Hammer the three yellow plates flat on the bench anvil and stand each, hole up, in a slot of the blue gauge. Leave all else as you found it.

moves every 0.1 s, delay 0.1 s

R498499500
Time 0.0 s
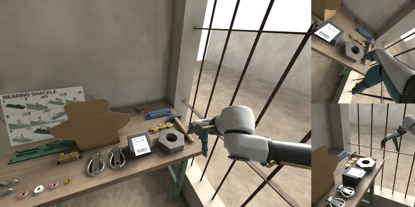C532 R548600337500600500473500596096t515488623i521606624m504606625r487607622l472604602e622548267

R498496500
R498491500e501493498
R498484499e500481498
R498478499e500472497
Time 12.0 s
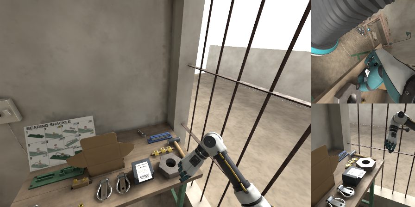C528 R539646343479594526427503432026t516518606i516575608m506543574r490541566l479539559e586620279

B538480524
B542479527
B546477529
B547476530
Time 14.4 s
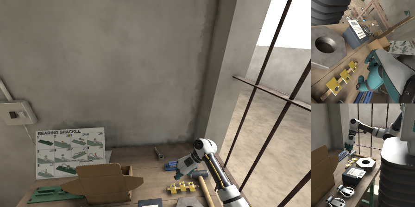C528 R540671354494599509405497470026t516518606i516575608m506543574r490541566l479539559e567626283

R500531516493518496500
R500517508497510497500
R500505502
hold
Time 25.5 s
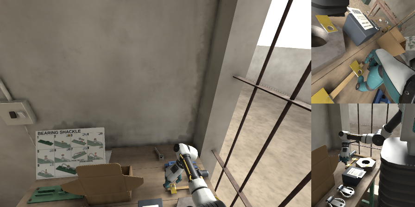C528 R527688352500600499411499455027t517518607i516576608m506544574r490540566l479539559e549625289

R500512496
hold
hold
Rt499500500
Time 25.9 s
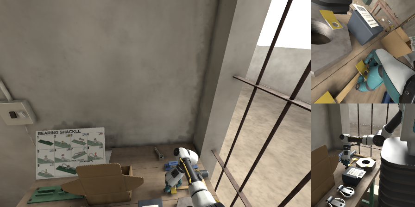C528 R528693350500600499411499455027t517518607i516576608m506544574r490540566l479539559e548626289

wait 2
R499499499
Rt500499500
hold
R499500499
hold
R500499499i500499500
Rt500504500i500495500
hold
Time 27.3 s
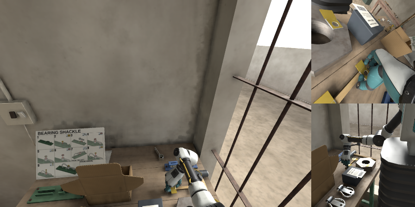C528 R528693350500600499411499455019t517522606i517569608m506544574r490540566l479539559e548625289

Ri500495500
Rt500501500i500499500
Rt500505500i500498499m500500498r500500498l500501498
R499500499m500500497r500500497l501500497
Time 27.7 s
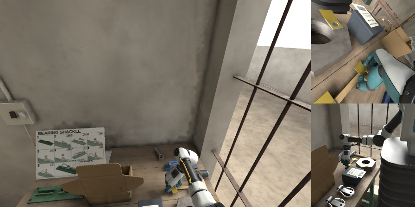C528 R528693350500600499411499455019t517521606i518565608m506544574r490540566l479539559e548625289

R499500499t500505500i500497499m500500497
Rt500504499m500500497r500500497l501501497
Rm500500497r500500497l501500498
R498500498m500500497l500500498
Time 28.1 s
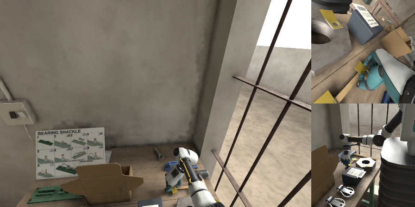C528 R528693350500600499411500455016t517524607i517566608m506544570r490540562l479540555e548625289

Rm500500497r500500497l500500498
hold
Rm500500497r500501498
R499498499l500501499
R499497499
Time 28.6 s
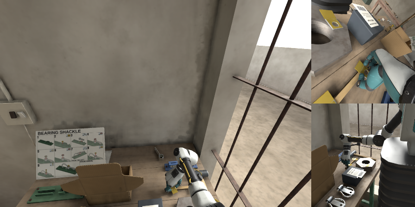C528 R528693350500600499411500455015t517525607i517567608m506544566r490540559l479540553e548625289

R499494499m500501499r500501499l500501499
R499490498
R500485498
R500476495
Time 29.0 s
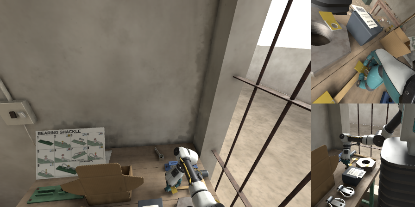C528 R528691350500600499411499455015t517525607i517567608m506545564r490542558l478541552e549626288

R502469491500501500500
R507468479500505500500
R512473466500510500500
R517485456500513500500
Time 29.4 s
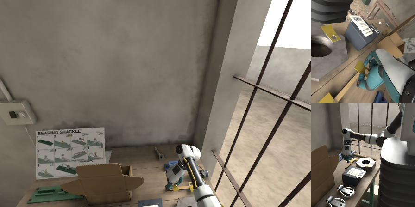C528 R530679344500600500409500459015t517525607i517567608m506545564r490542558l478541552e559631277

R518496453500515500500
R515505461499513500500
R509508474499509501500
R504507488
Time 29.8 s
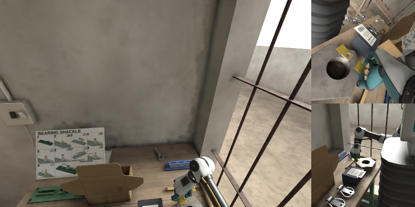C528 R536678329500600500403500475015t517525607i517567608m506545564r490542558l478541552e572633262

hold
R499500500
hold
hold
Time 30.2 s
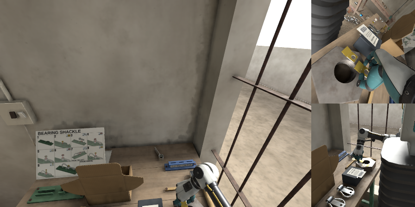C528 R537680326499600500402499478015t517525607i517567608m506545564r490542558l478541552e576633258

hold
hold
R500498499
hold
hold
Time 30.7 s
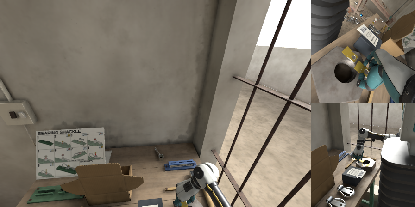C528 R537680326499600499402499478015t517525607i517567608m506545564r490542558l478541552e576632258

hold
R498503500500502500500
R498508500500503500500
R498508499
R499506500t499501499i501496498
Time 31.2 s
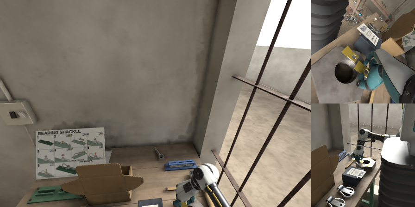C528 R537682326499600499402499480015t517525607i517567608m506545564r490542558l478541552e575633257

Ri500499500
R499500500t500499500i500501500
Rt500497500i499504500
Rt500494500i499506500
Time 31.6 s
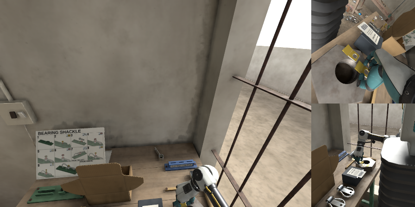C528 R537684326499600499402499481016t516525607i517567608m506545564r490542558l478541552e575633257

Rt500496500i499508500m500499504r500500502l500499503
Rt500497500m500500506l500499504
Ri499505500m500500506r500499506l500499503
Rm500500506l500500502
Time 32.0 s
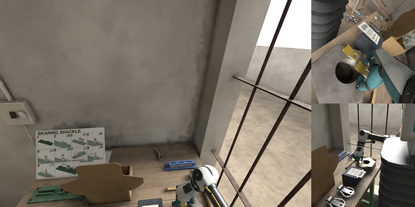C528 R537684326499600499402499481024t516520607i516574607m506544568r490542559l478540554e574633257

Rm500499504r500499505l500500502
Rt500501500m500499503l501499504
Rt500504499i500497499m500499500r500500501l501499502
Rt500505499i500495499m500500497r500500497l501500498
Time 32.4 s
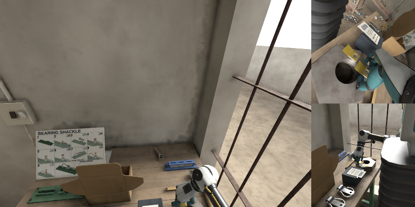C528 R537684326499600499402499481025t516519607i516576607m506543574r490540565l478539558e574633257

Rm500500497l501500497
R500493500i500498500m500500497
R500483501500501499500t500496501i500501501m500500503r500500502l500500502
R505480511500505499500t500494501i500504501l500500502
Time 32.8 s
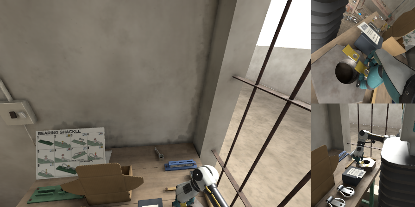C528 R537682326499600499402499481018t516524606i517572607m506543571r491540562l479539556e576633257

R513487526500511500500
R520497539500516500500r500500502l500500502
R523504546500520500500
R523508547501520500500t500499500
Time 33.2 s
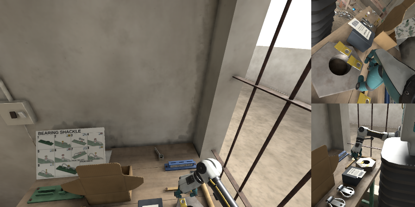C528 R542678335500600499400500494026t516519607i517575607m506543574r491540565l479539558e579630263

R522508545501519499500i499500500
R519507537501516499500
R515505529501513499500
R509503518501509499500
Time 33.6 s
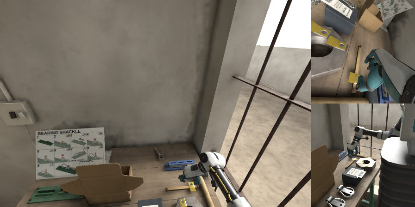C528 R552682355500600499403500523026t517518607i516576607m506543574r491540566l479539560e578626274

R503500508
hold
hold
hold
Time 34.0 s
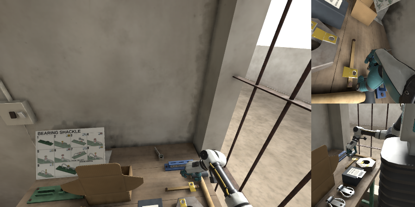C528 R554683358501600500404501528027t517518607i516576607m506543574r491540566l479539560e577625276

hold
R502506491
R504514484
R505517482
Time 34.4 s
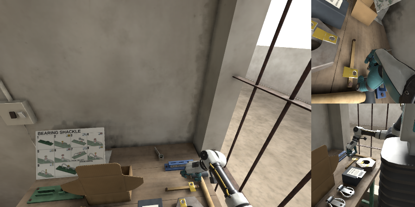C528 R554684357501600500404501528027t517518607i516576607m506543574r491540566l479539560e577626275

R503515486
R501514492
R500512496
R499507499
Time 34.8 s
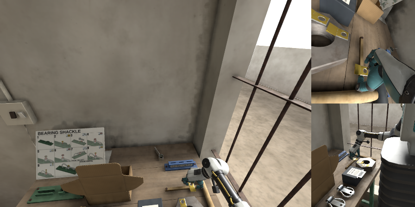C528 R555691352501600500404501528027t517518607i516576607m506543574r491540566l479539560e579627270

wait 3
Ri500501501
hold
R500500499
hold
hold
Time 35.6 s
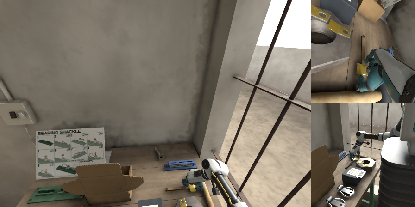C528 R556693352500600500404500528026t517518607i516575607m506543574r491540566l479539560e578628271

Rt499500500i499502501
Rt500505500i500495501
R499499499i500495500
hold
Ri501495500
Rt500501500i500495500
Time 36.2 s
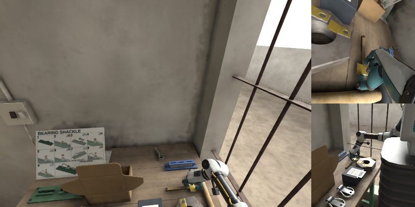C528 R556693352501600500404501528020t517522607i517571607m506543574r491540566l479539560e578628270

Rt500498500
Rt500499500i500499500
Rt500502499i500498499m500500498r500500498l500500498
R500500499t500505499i500497499m500500497r500500497
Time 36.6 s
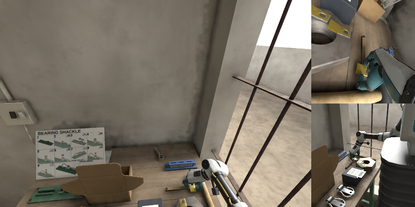C528 R556693352501600500404501528018t517522607i517567607m506543574r491540566l479539560e578628270

Rm500500497l501500497
Rt501504499i501497499m500500497r500500497l501501497
Rm500500497r499500497
R499500500i501496499m500500497l500500498
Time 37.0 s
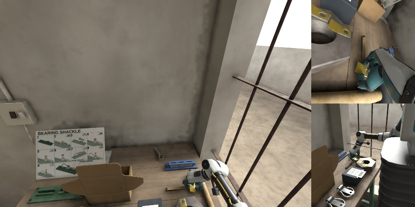C528 R556693352501600500404501528015t517524606i517566607m506543571r491540563l479539556e578628270

Rt500503499i500496499m500500497r500500497l500500498
Rm500500497l500500498
hold
Rm500501498r500501498l500501499
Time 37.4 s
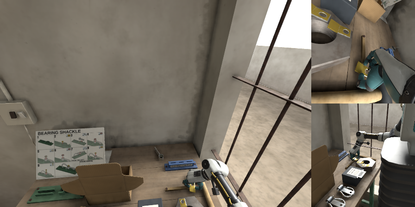C528 R556693352501600500404501528015t517525607i517567607m506544567r490540559l479540554e578628271

R499498500
R499497500
R499495500i501495499m500500499r499501499l500501499
R499491499
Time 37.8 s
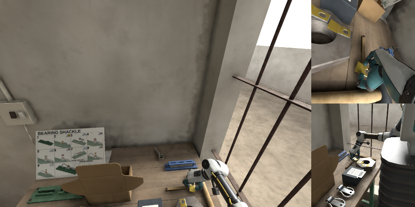C528 R556693352501600500404501528015t517525607i517567608m506545565r490541558l478541553e578627270

R499486498
R499477496
R499469492
R496466480500496501500
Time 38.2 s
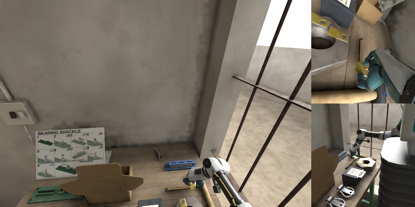C528 R556685350501600500404501528015t517525607i518567608m506544564r490542557l478541552e583626268

R493470466500491501500
R489483456500486500500
R487496453500484500500
R489505462499487500500
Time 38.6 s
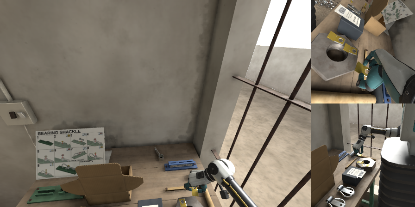C528 R552677337501600501401500514015t517525607i518567608m506544564r490542557l478541552e592623260

R493509474499492500500
R496507488499496500500
R498502496
hold
